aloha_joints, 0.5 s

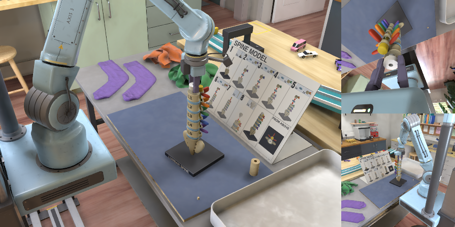R joints -26 24 -51 117 10 58 139, 462 -101 309, 0 0 -100, -23 -97 0, 28. Torso joints 573. Base. Camera -48 -874 871, 39 72 -58, 87 -49 -2
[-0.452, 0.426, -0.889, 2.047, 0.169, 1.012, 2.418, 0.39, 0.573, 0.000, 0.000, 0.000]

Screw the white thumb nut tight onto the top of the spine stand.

[-0.578, 0.496, -1.067, 2.075, 0.286, 1.045, 2.777, 0.00, 0.573, 0.000, 0.000, 0.000]
